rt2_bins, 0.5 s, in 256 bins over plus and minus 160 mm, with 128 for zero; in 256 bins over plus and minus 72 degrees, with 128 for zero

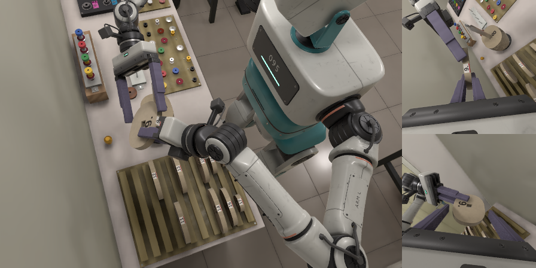R 493 -22 360, 16 94 -31, 61 -34 -72, 120. L 506 40 365, 45 -56 -69, -62 36 -70, 15. Base. Camera 553 338 1057, -23 -33 -92, -92 39 8

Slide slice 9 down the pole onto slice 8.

0 139 146 128 129 128 128 15 128 128 128 128 128 128 234 128 128 128
